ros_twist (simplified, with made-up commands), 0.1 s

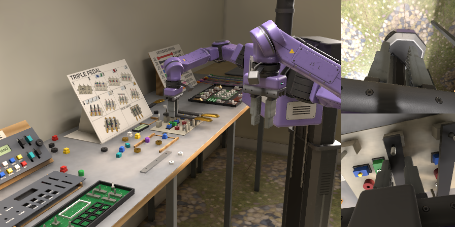R 377 -352 49, 0 0 -100, -61 -79 0, 21. L 309 441 265, 0 0 -100, 61 -79 0, 27. Base. Camera 736 1379 597, -19 -94 -30, -98 20 0

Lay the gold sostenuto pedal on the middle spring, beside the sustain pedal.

right_twist: {linear: {x: 0.004, y: -0.001, z: -0.021}, angular: {x: 0.00, y: 0.00, z: 0.00}}
right_gripper: {position: 0.000}
left_twist: {linear: {x: 0.000, y: 0.000, z: 0.000}, angular: {x: 0.00, y: 0.00, z: 0.00}}
left_gripper: {position: 0.027}
cmd_vel: {linear: {x: 0.000, y: 0.000}, angular: {z: 0.00}}
